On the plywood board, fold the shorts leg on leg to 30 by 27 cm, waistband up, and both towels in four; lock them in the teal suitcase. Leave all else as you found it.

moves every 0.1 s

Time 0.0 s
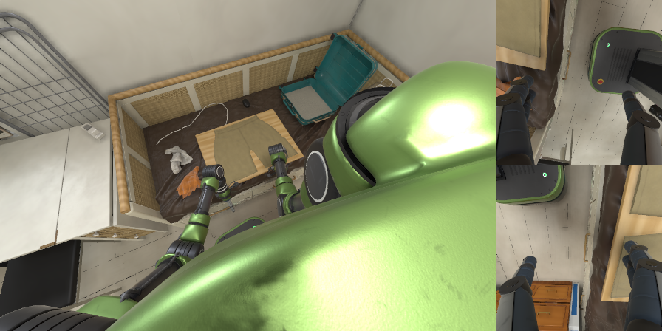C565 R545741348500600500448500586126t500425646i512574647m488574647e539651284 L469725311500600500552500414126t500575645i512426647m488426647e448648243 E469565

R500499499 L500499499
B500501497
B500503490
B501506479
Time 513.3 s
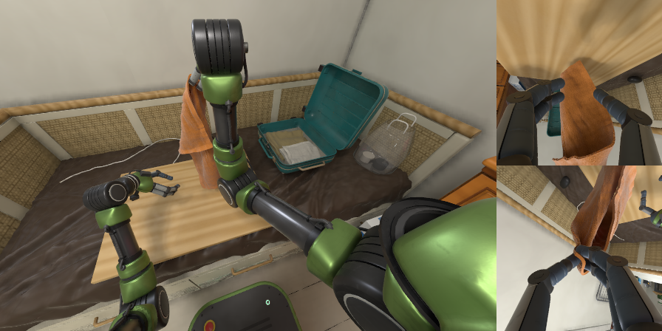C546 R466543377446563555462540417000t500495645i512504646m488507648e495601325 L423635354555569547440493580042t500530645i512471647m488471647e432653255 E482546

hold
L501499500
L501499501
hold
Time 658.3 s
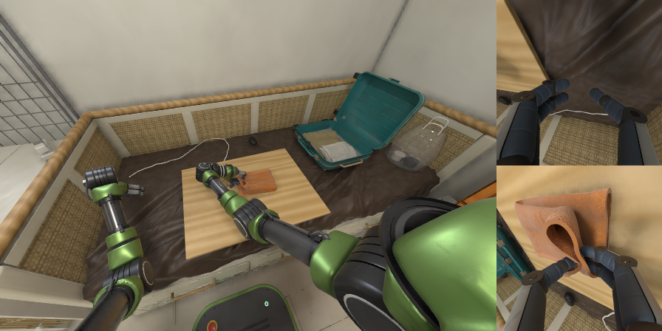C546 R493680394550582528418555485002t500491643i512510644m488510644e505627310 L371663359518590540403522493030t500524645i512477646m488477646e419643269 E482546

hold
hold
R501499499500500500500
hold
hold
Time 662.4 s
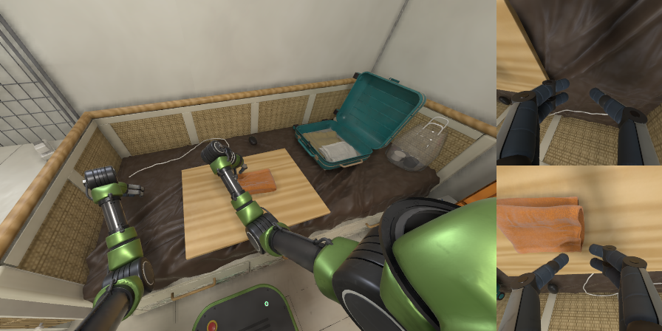C546 R487658388500596528403508476030t500476645i512523646m488523646e516639303 L371663359518590540403522493030t500524645i512477646m488477646e418642269 E482546

hold
hold
hold
R511499502500500503500t500495500i500505500m500505500
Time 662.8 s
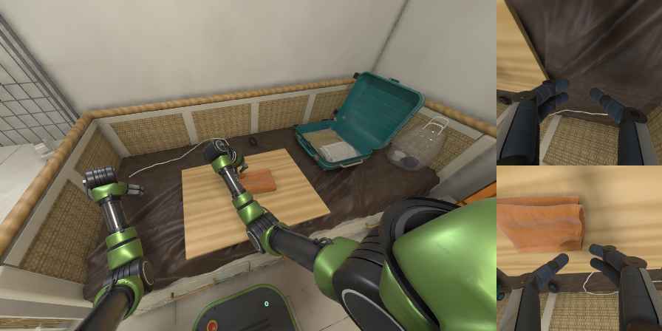C546 R487658388500596528403507476031t500475645i512523646m488523646e517639304 L371663359518590540403522493030t500524645i512477646m488477646e419642269 E482546

R521500505499499505500t500489500i500511500m500511500
R532501508498499508500
R538502510497498510500
R543502511497498511500
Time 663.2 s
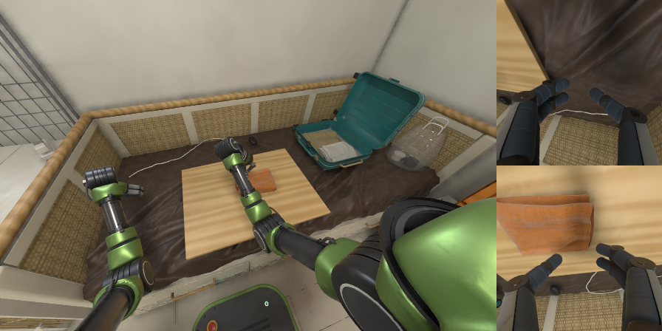C546 R496658391491596525403498474051t500465645i512533647m488534646e522641304 L371663359518590540403522493030t500524645i512477646m488477646e418643269 E482546

R546503512497498512500
R548504513496498513500
R549506514496498514500
R549508514496498514500
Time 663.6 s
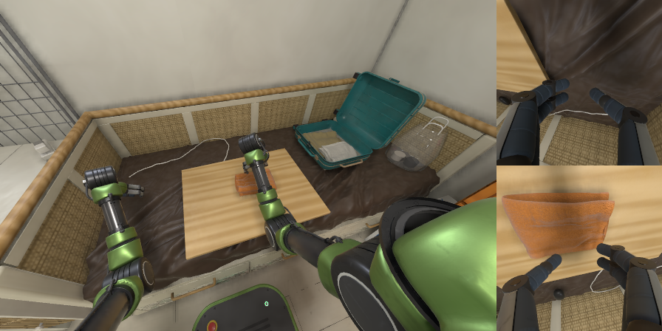C546 R511660395476595521405483473052t500465645i512534646m488534646e532643306 L371663359518590540403522493030t500524645i512477646m488477646e418643269 E482546

R548511513496498514500
R545515512496498514500
R542520511495498513500
R539524510495498513500
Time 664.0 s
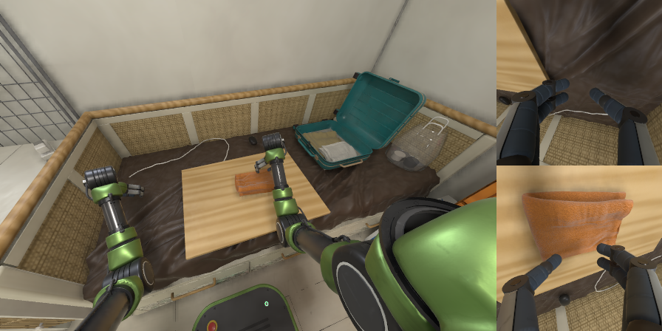C546 R523664399463592516409469472052t500465645i512534646m488534646e542644307 L371663359518590540403522493030t500524645i512477646m488477646e418643269 E482546

R535527509496498512500
R530526508497498510500
R524524507497499509500
R516516504
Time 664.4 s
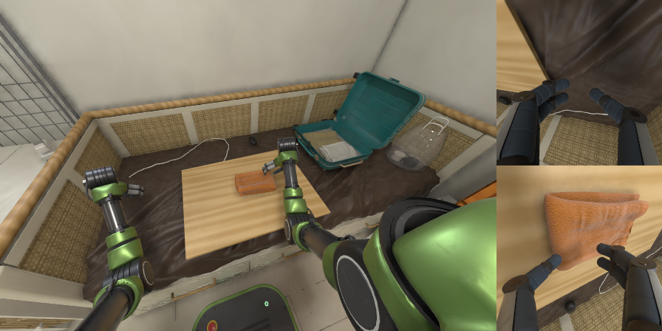C546 R534673402451587510415455472052t500465645i512534646m488534646e548644308 L371663359518590540403522493030t500524645i512477646m488477646e418643269 E482546

R509508502499500503500
hold
hold
hold
R500504499
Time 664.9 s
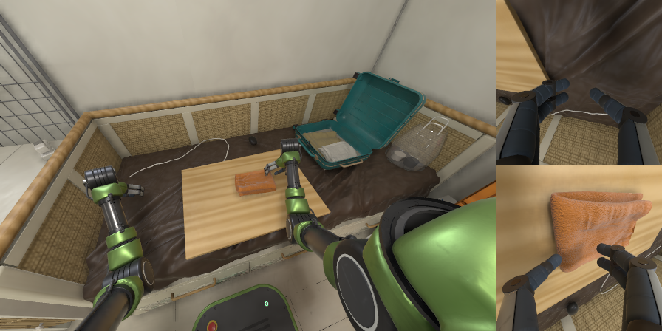C546 R535675402450586510416454472052t500465645i512534646m488534646e550644309 L371663359518590540403522493030t500524645i512477646m488477646e418643269 E482546

R501508499
R501513499
R502515499499501500500
R502517499
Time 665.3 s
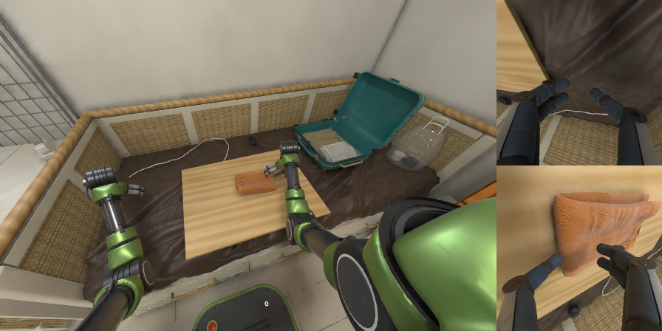C546 R536679402450586510416454472052t500465645i512534646m488534646e550644308 L371663359518590540403522493030t500524645i512477646m488477646e418642269 E482546

R503517499
R502516499
R502514499500501499500
R501509499
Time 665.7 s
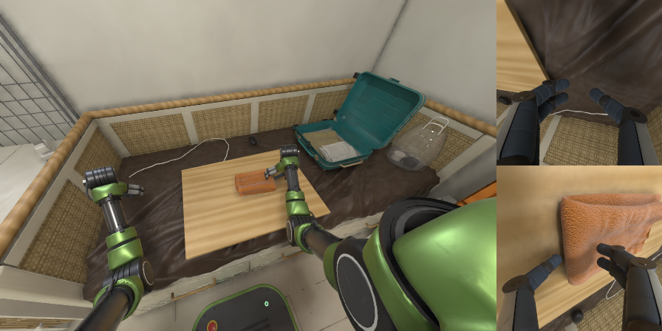C546 R536684402450586509415454473052t500465645i512534646m488534646e550645307 L371663359518590540403522493030t500524645i512477646m488477646e418642269 E482546

hold
hold
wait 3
R500500499t500504500i500496500m500496500
Rt500505500i500495500m500495500
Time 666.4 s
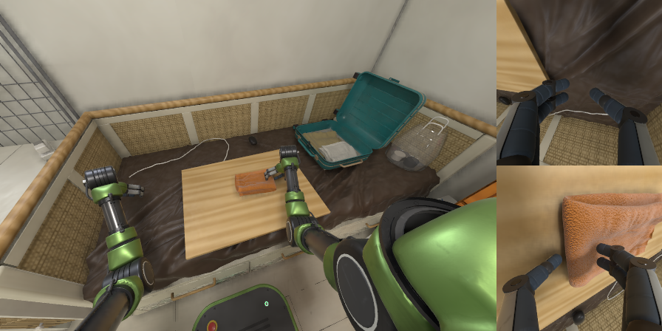C546 R536685402451586510415454474049t500466645i512532647m488533646e550645307 L371663359518590540403522493030t500524645i512477646m488477646e418642269 E482546

R500501499
Rt500505500i500495500m500495500
R499501499t500504500i500495500m500495500
R499501500t500504500i500495500m500495500
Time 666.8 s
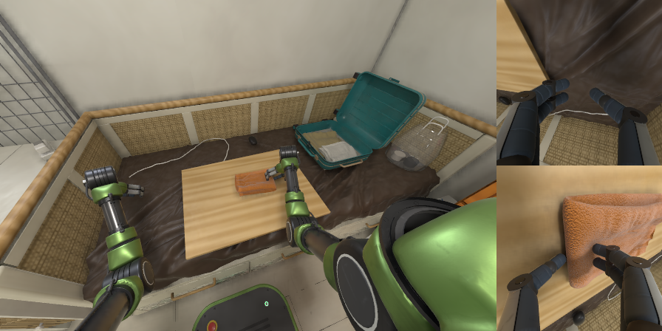C546 R536686402451586510415454474038t500472645i512527647m488527646e550645306 L371663359518590540403522493030t500524645i512477646m488477646e418642269 E482546

R499501499t500504500i500495500m500495500
R499501499t500504500i500495500m500495500
Rt500504500i500495500m500495500
R499501499t500504500i500495500m500495500
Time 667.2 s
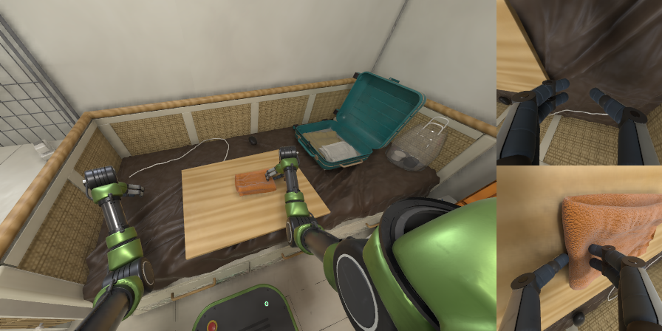C546 R536686402451586510415454474028t500476645i512521647m488521646e550645306 L371663359518590540403522493030t500524645i512477646m488477646e418642269 E482546

Rt500504500i500495500m500495500
R499501500t500504500i500495500m500495500
R500501500t500504500i500495500m500495500
R500501500t500504500i500495500m500495500
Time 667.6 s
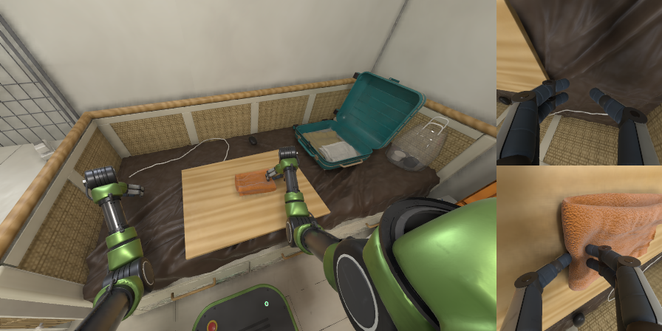C546 R536687402451586510415454474019t500480645i512517647m488517647e550645306 L371663359518590540403522493030t500524645i512477646m488477646e418642269 E482546

R500501499t500504500i500494500m500495500
R499501499t500505500i500494500m500494500
Rt500505500i500493499m500494499
Rt500505500i500493499m500493499
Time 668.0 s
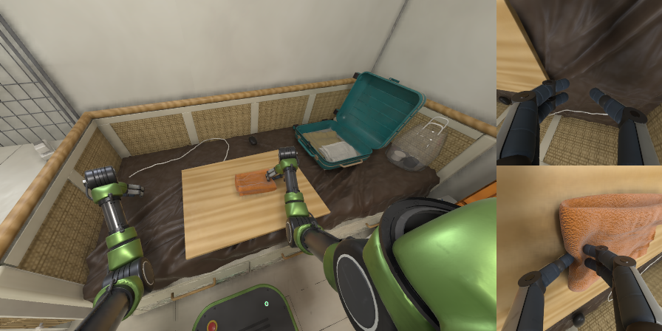C546 R535687402451586510415454474014t500483646i512514648m488515648e550645306 L371663359518590540403522493030t500524645i512477646m488477646e418643269 E482546

Rt500506500i500492499m500492499
Rt500501499m500495499
Ri500492499m500498499
Rt500509497i500492497m500492497
Rt500521491i500484492m500484493
Rt500529485i500477487m500476489
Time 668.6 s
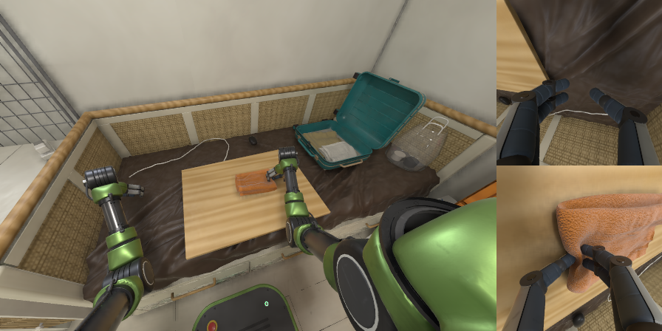C546 R535687402451586510415454474006t500487645i512510648m488510647e550645306 L371663359518590540403522493030t500524645i512477646m488477646e418643269 E482546

Rt500529483i500475486m500477488
Rt500527484i500476487
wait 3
R499494499
R498486498
